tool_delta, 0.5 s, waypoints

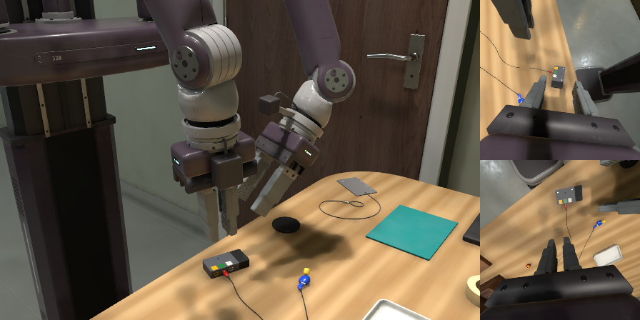R -28 299 504, 5 100 4, 88 -6 47, 16. L 18 319 621, -56 77 -30, -47 0 88, 52. Camera 433, 0 38 93, 100 0 0

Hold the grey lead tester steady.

done
